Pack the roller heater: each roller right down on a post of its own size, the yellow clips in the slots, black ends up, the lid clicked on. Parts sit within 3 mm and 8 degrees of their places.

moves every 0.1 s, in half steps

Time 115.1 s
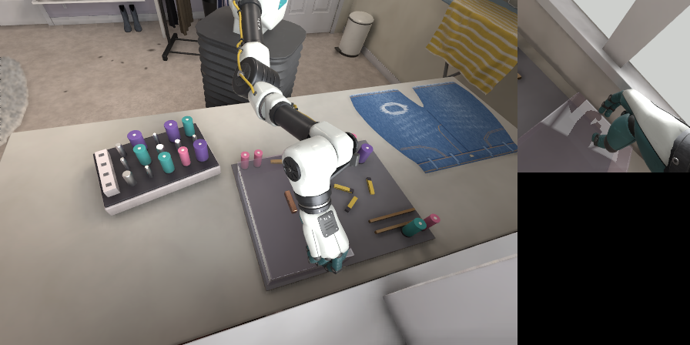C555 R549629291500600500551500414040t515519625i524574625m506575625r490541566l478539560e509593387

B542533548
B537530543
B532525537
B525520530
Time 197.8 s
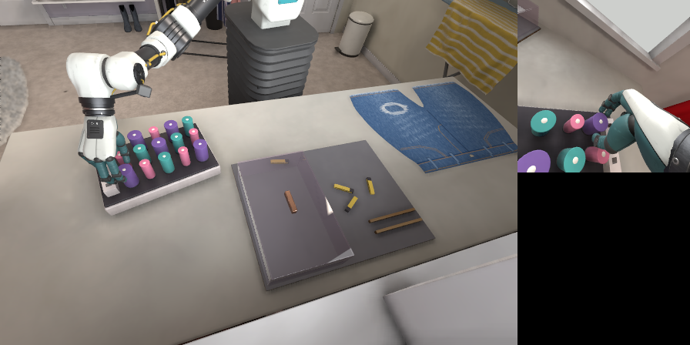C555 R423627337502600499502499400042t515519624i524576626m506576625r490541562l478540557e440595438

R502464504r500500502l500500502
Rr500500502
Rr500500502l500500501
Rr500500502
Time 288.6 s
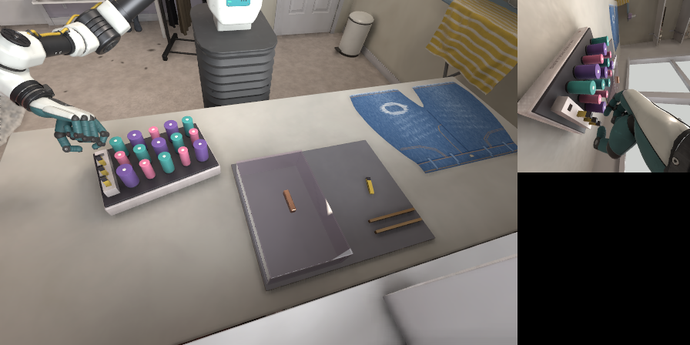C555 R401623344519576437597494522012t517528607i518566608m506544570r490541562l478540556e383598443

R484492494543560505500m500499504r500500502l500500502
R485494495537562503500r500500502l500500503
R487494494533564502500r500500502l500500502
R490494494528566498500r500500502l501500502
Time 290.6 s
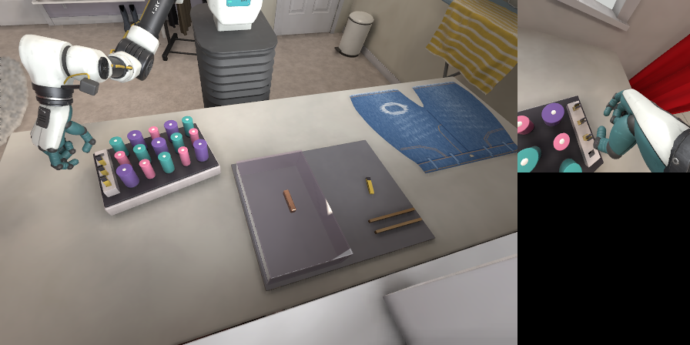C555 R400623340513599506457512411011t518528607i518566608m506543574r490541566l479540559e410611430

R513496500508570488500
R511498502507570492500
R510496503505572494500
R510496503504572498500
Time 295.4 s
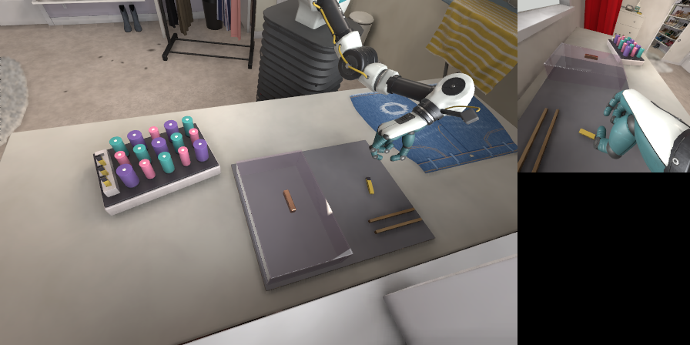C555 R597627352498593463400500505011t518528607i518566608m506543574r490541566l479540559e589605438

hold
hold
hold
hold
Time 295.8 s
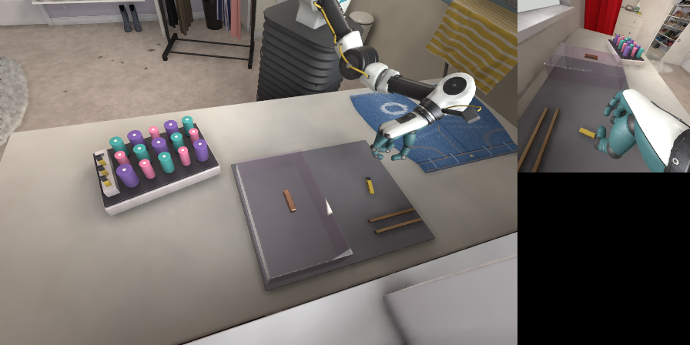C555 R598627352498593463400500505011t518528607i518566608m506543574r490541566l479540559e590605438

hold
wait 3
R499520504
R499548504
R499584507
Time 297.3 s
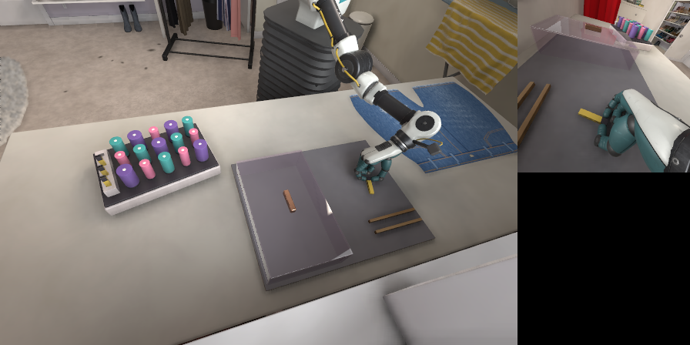C555 R597656353498593463400500505005t518532607i518561608m506543574r490541566l479540559e589610442

Ri501495500
Rt500502500i501495500
Rt499503500i500495500
R499500504t500500499i500498499
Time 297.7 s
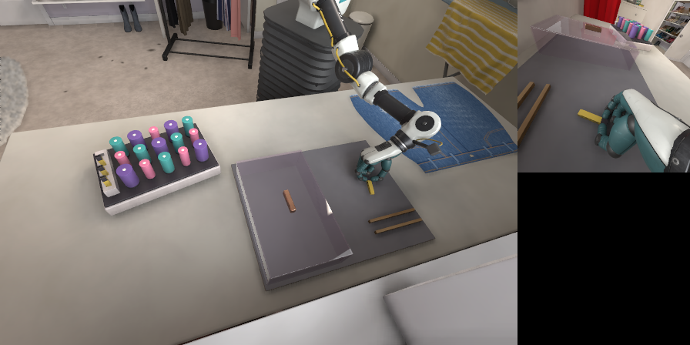C555 R597656353498593463400500506002t518533607i519557609m506543574r490541566l479540559e589610442

Rt500502498i500497497m500500498r500500498l500500498
Rt501503498m500500497r500500497
R500490503t501506497i501495497m500500497l500500497
R500476503t501509496i502491496m500500497r500500497
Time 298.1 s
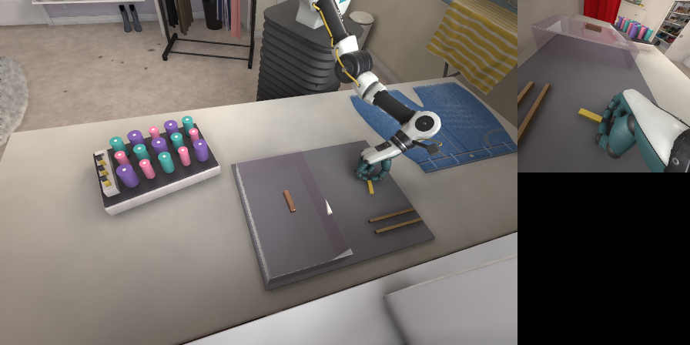C555 R597656353498593463400500505001t518534606i519557607m506543571r490541563l479540557e589610442

R497458503506496500500t500507497i502492496m500500497r500500497l501501498
R490446502518486497500t500505498i501494497m500500497l501501498
R482448503531472495500t500504499i500495498m500500497r500500497l501501498
R477458502542460491500m500500497l500500498
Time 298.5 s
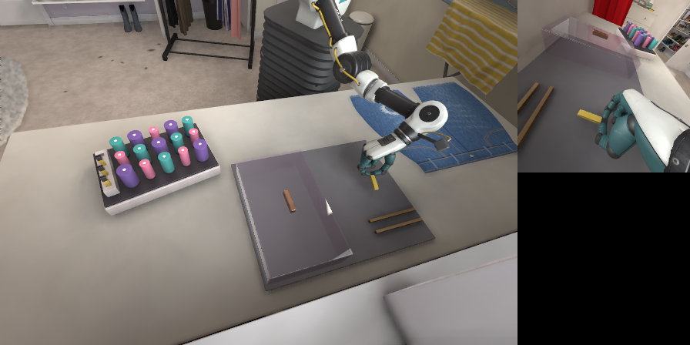C555 R596647354504597476400502494001t518534606i519557608m506543567r490541560l479541554e586610440

R477470502547452488500t500504498m500500497r500501497l500500498
R480472502549448486500m500500497l500500498
R482474503546444487500
R483476504543442484500m500501498r499501498l500501498
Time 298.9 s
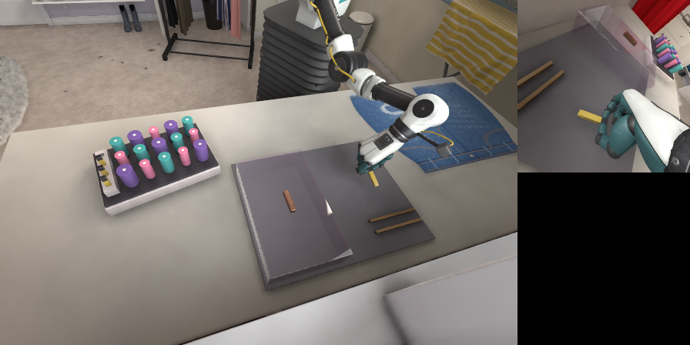C555 R592643355515598510409518463001t518534606i519557608m506543564r490541558l479541552e581607435

R483476504538440483500
R485476503534440479500
R485478503531438479500
R485478503527438478500
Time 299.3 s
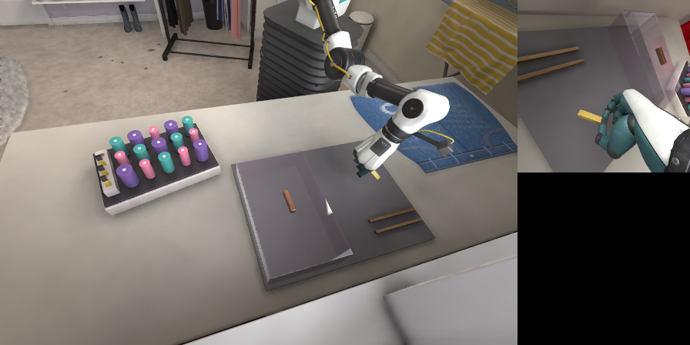C555 R590639356518590539433540438002t518534606i519557608m506544563r490542556l478542551e575602430

R483476504524436478500
R483478504521434476500
R482476503516432475500
R482478503512434474500
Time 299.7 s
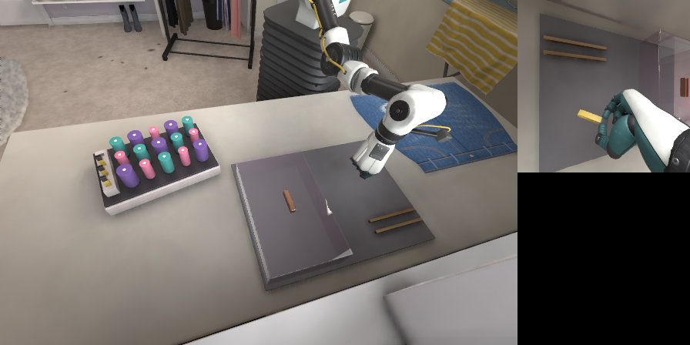C555 R586635357510582556472557423002t518534606i519557608m506544563r490542556l478542551e570597426

R482478503509434474500
R482476503505432473500
R482474503502432473500
R482476503498432472500m500501500r500501499
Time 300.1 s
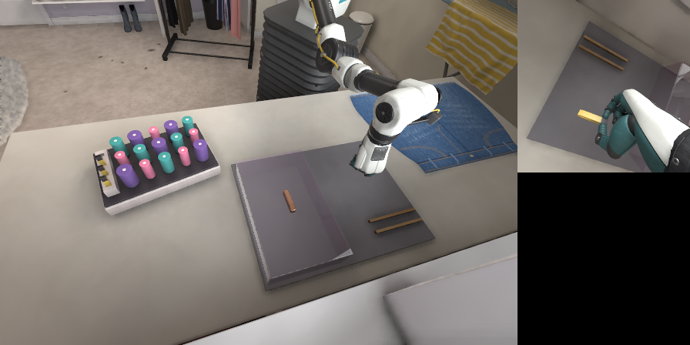C555 R582632357498579561517561422002t518534606i519557608m506544563r490542556l478542551e565594424

R482474503495434472500
R482476503492434472500
R482474503491434471500t500505498i501494497
R482474503488434471500t500504498i501495497
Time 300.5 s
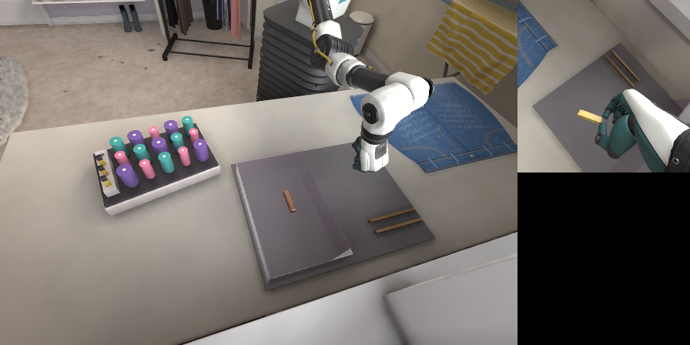C555 R579628356488583554559550437002t518534606i519557608m506545563r490543556l478542551e559591422

R485474503483436470500t500505498i501494497
R485476503481436470500t500506497i501493496
R486476504478438471500t501507497i502491495
R487476502477438472500t501508496
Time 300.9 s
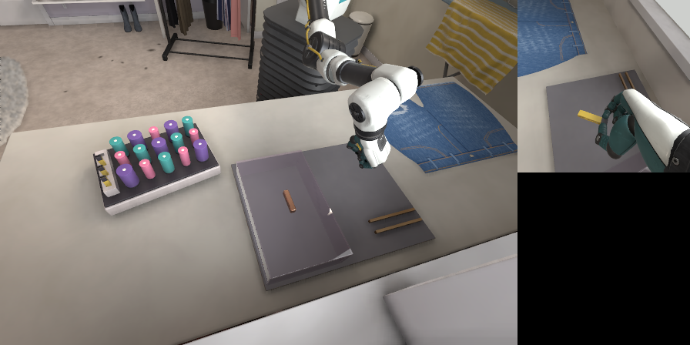C555 R576624355485592537588529463002t518534606i519557608m506545563r490543556l478542551e553590421

R489474504474440472500t501509496i502490494
R492474503471440470500t501510495i501489493
R493476505468442470500t501511495i501488493
R495478503468442470500
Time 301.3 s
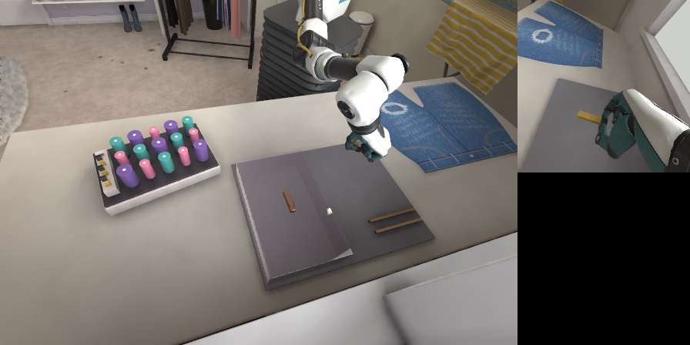C555 R575621354493599513600507497001t518534606i523556608m506545563r490543556l478542551e545590421

R496478505467444471500
R499478504465444470500
R500478506461446469500
R503478505461448469500t504512494
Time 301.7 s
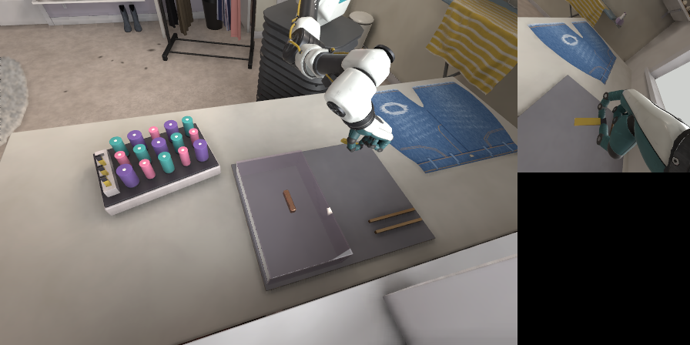C555 R575617353512599490594492534000t515534607i527554608m506545563r490543556l478542551e538590422

R503480508458450469500
R506480508458450469500t505512493
R507482511456450468500
R509482511455452467500t506512493i494489492
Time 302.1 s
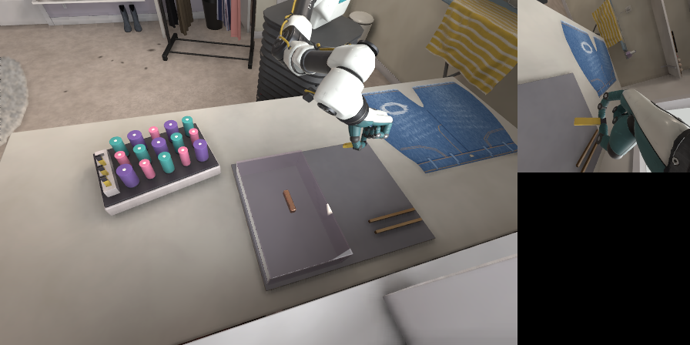C555 R578614353538588471575489565000t516534607i527554608m506545563r490543556l478542551e531590424

R509484511454456468500
R511486512454458468500
R508496512460464473500
R505510510470474480500t504512494i499489493
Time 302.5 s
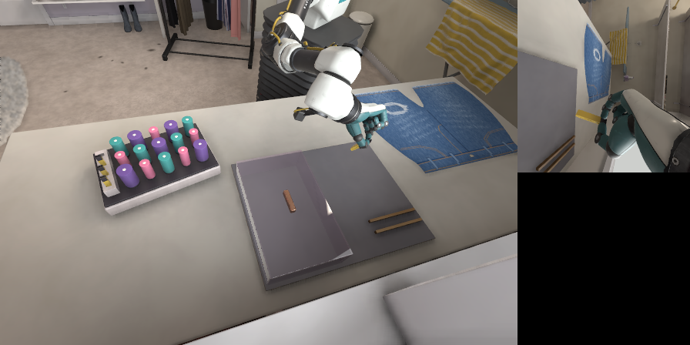C555 R580612354562569462554497584001t519534606i522556608m506545563r490543556l478542551e524590426

R503516508484486489500t503510495i499490494
R503508505492494493500t501506497i498493496m500500499
Rt500506497i499495497
R499496504
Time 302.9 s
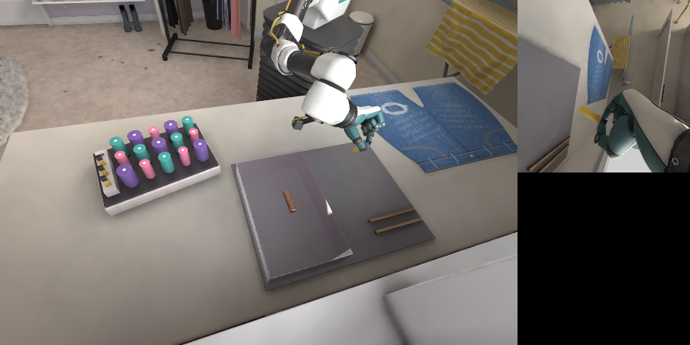C555 R581614354566564461551500586002t519534607i518556608m506545562r490543556l478542551e522591427

hold
hold
B498496496
B496489490
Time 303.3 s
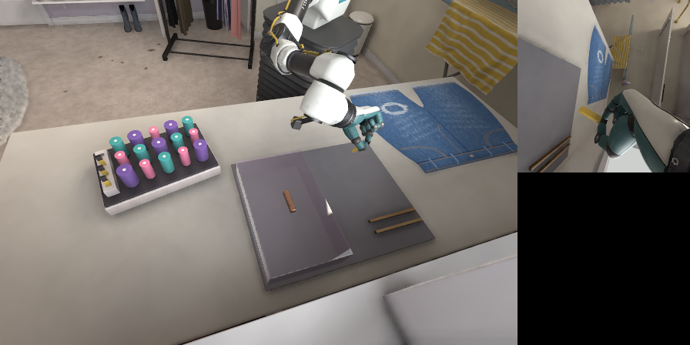C555 R579614354566564461551500586002t519534607i518556608m506545562r490543556l478542551e522591427

B492481482
R493498502500500500500 B489474476
B485468470
R499494504 B484464466
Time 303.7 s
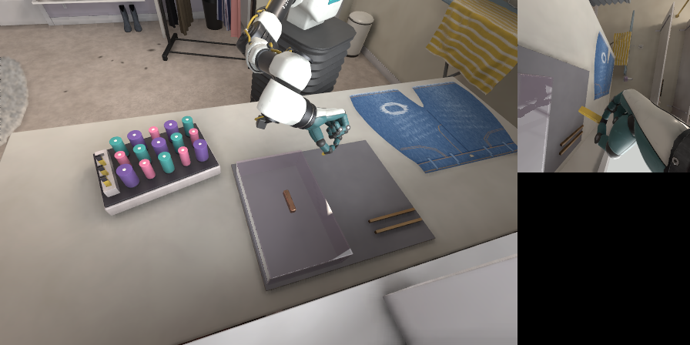C555 R554614349563564456557500582002t519534607i518556608m506545562r490543556l478542551e504590426

B482462463
B482460461
B481460461
B483461463
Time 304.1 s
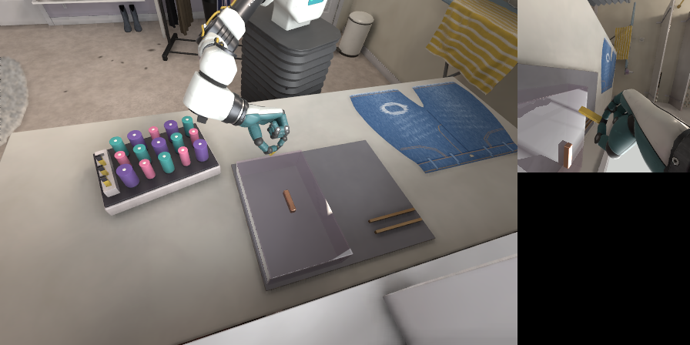C555 R516614346558564450566500575002t519534607i518556608m506545562r490543556l478542551e476591428

B484465467
B486470471
B489476477
B493483484
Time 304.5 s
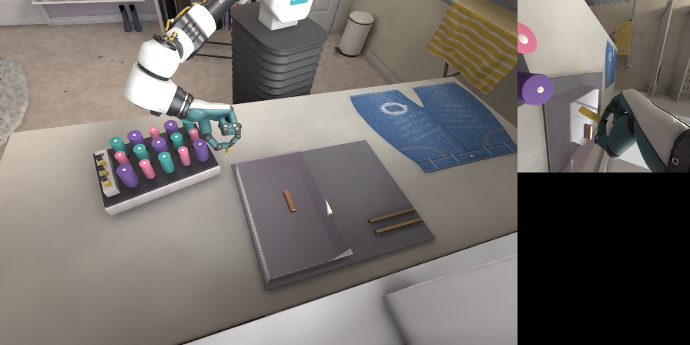C555 R489614347554564445572500570002t519534607i518556608m506545562r490543556l478542551e454591432

B497491492
B499495495
B499492492
B497483484
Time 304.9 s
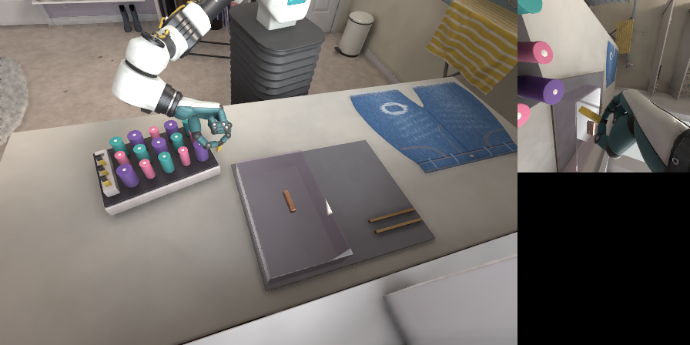C555 R483613347552565444573500568002t519534607i518556608m506545562r490543556l478542551e448591433

B495473476
B494465469
B493459464
B492456460
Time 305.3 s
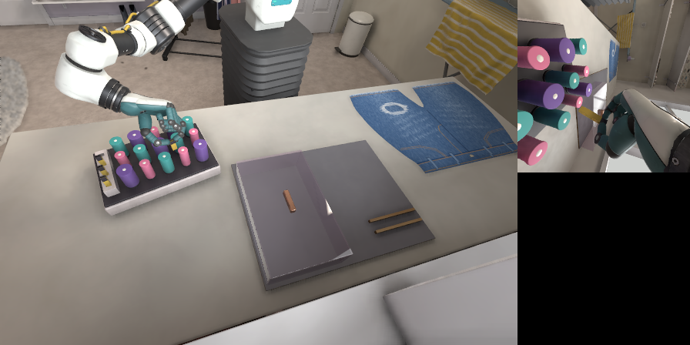C555 R451614347547564440579500561002t519534607i518556608m506545562r490543556l478542551e428590435

B492455459
B492456459
Rt499506497 B493458462
B493463466
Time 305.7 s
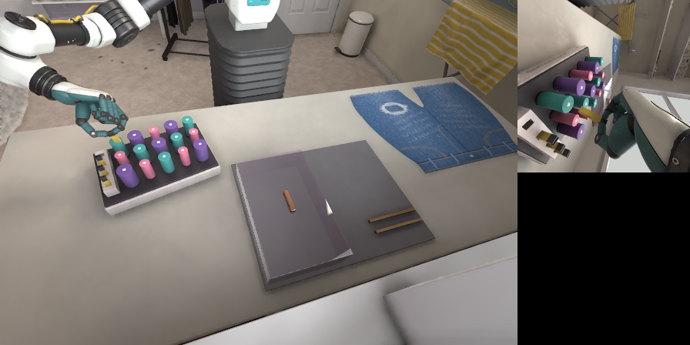C555 R414614351540564435585500552002t518534607i518557608m506545562r490543556l478542551e400591442

B495469472
B496477479
B498486487
hold
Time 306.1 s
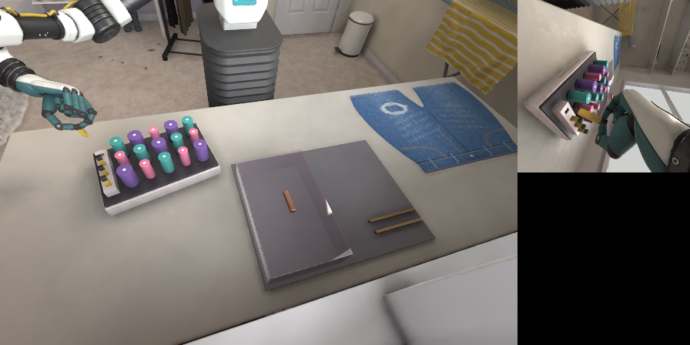C555 R396614354536564433588500547002t518534606i518557608m506545562r490543556l478542551e385591447

hold
hold
hold
hold
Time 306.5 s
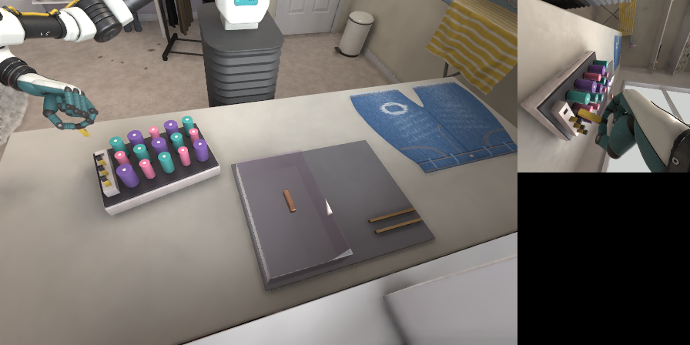C555 R398614354536564433588500547002t517534606i518557608m506545562r490543556l478542551e385591447

hold
hold
hold
hold
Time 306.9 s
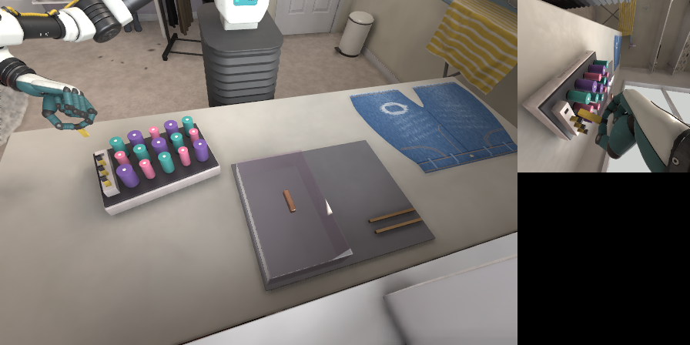C555 R397614354536564433588500547002t517534606i518557608m506545562r490543556l478542551e385591447

hold
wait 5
R508518497500498503500
R515540489499498504500
R519552484499498504500
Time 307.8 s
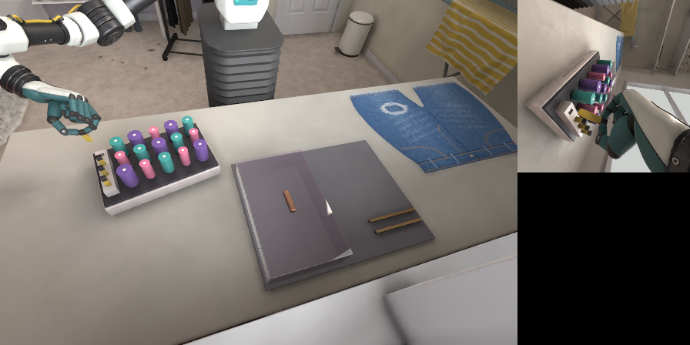C555 R399619353536565433588501548002t517534606i518557608m506545562r490543556l478542551e387592445

R517546486499498504500
R518530489
R518516492
R515504495
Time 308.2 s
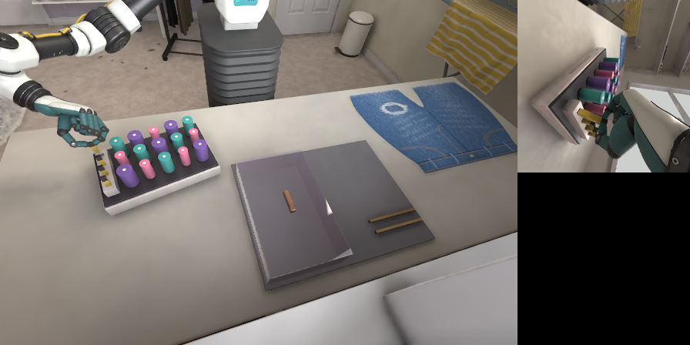C555 R401625350536565433587502549002t517534606i518557608m506545562r490543556l478542551e392596442

R514504496
R514504496
R513504498498500499500
R506502505488500495500
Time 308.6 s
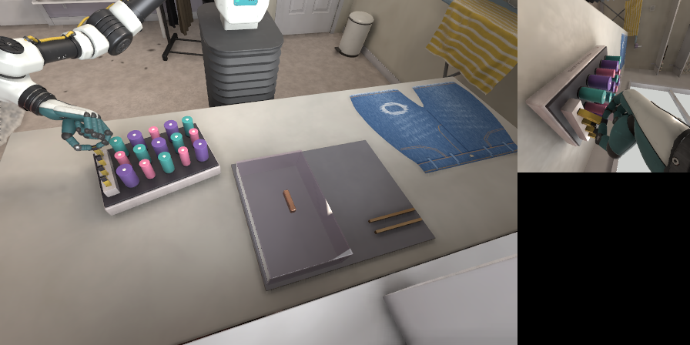C555 R404626348536565433587502549002t517534606i518557608m506545562r490543556l478542551e393597441

R497500516478500489500
R489498522469500484500i501493496m500500501
R489498522469500481500
R492498519472500484500t501505498i501494497
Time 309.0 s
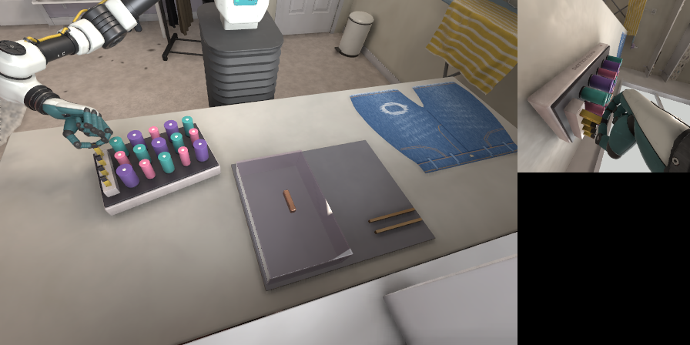C555 R402626351542547422588503548002t517534606i518557608m506545563r490543556l478542551e386597450

R495498515478500486500
R497496510485500493500
hold
hold
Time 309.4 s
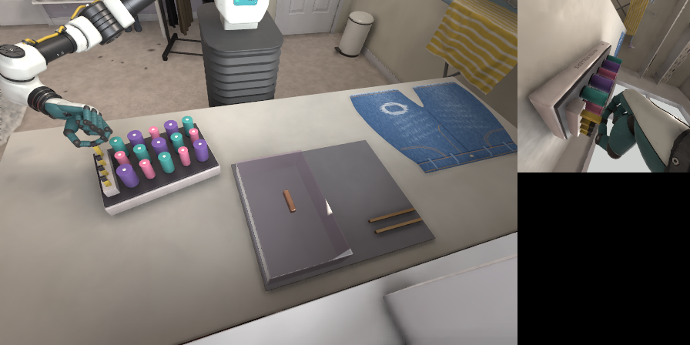C555 R401626352543539419588503548002t518534607i518557608m506545563r490543556l478542551e383596454

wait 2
R503500503
R503504503
R502506504
R502504504
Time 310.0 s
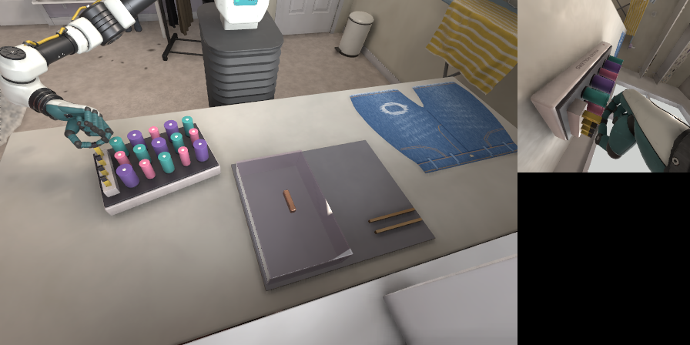C555 R401627352543539419588503548002t518534607i518557608m506545563r490543556l478542551e384597453

hold
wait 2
Rt501504498i501495497
R502494504t500501499i500498499
R502492504t500499500i500501500
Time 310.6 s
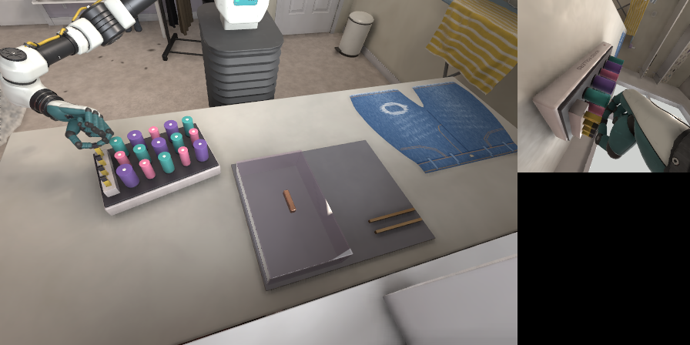C555 R401628352543539419588503548002t518534607i518557608m506545563r490543556l478542551e384597453

R502490504t500496501i500503500
R502480504t500494501i499505500
R502468504
R500462503t500500499i499504499m500499504r500499502l500499501
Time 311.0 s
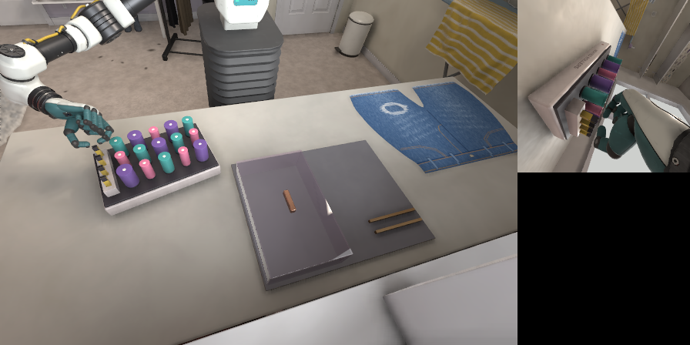C555 R401625352543539419588503548010t517528607i518561609m506545563r490543556l478542551e383596454

R503464503m500498507r500498506l501498505
R503476503m500498508r500499504l500499504
Rt500501500m500500506r500498504l500499503
Rm500500504r500499505l500500502
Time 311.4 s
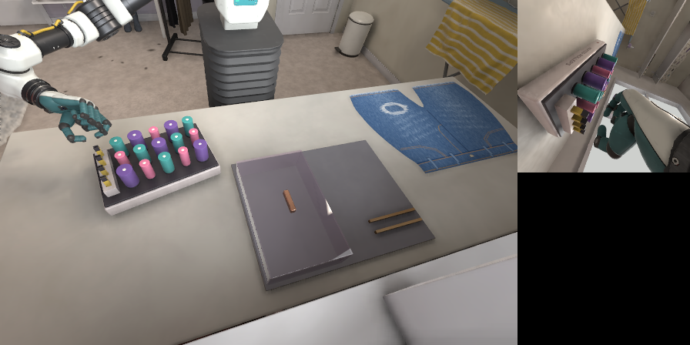C555 R401621352543539419588503548008t518530606i518564608m506543571r490541560l478540555e382594454

hold
Rm500500502r500501503
Rt500500501i500501502m500500502l500500501
Rt500494508i499509511m499501510
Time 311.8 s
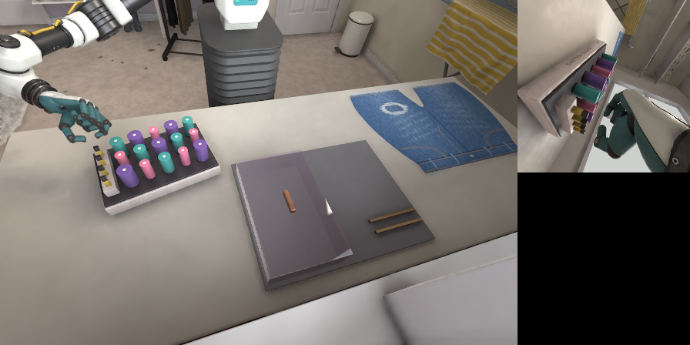C555 R401621352543539419588503548008t518530607i518564608m506543574r490540565l478540557e382594454

Rt501478517i501524517m498514535r500500501
Rt500465516i504535514m499537547l501500501
Rt498467508i504531505m500558539l501499502
Rt498479501i506517500m502545518l501499502
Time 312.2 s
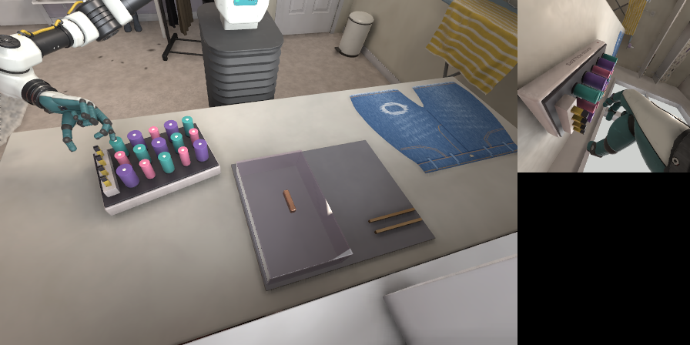C555 R401621352543539419588503548074t518498625i520599626m505576622r490540566l479540558e382594454

Rt498489498i504506498m502527502
Rm501512500l500500501
hold
Rm500504500
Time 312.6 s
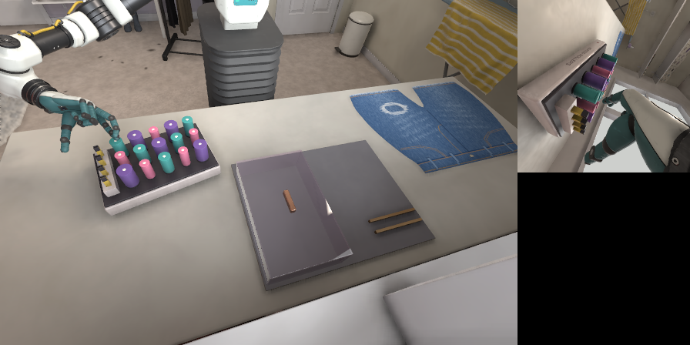C555 R401621352543539419588503548096t516488623i524602626m507605626r490540566l479539559e382594454

hold
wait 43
R500494503t499503501i500501500m500498501
R492482503506506500500t499517502i500491500m500487501
R482472506514512499500m500488500
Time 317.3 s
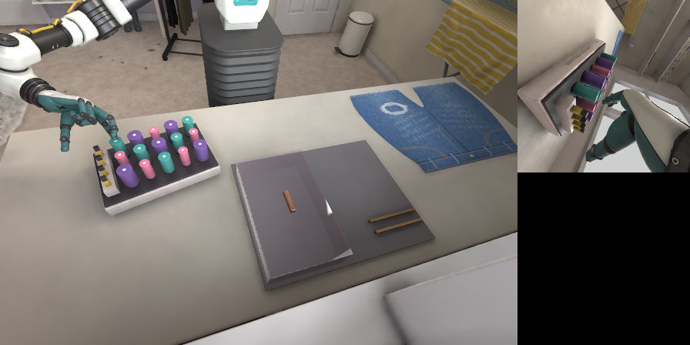C555 R400620352542540419589502546086t515497625i524596626m507599626r490540566l479539560e381594454

R468472507523518498500t500513500i500491499m500489499
R458482506528524498500t500508499i500491499m500489499
R452490507531528498500t500510500i500489500m500488500
R451494508532528496500t500514500i500488500m500488500
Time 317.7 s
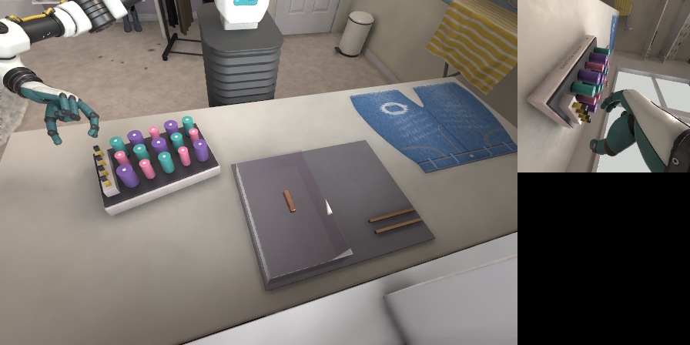C555 R392618353530555422595493531059t515510625i524584625m506585625r490540566l479539560e379589456

R451494511532528496500t500512500i500488500m500488500
R453494512532530496500t500509500i500488500m500488500
R453492515530530496500t500508500i500490500m500489500
R453494515530530496500t501508498i500496499m500496499r500500499l500500499
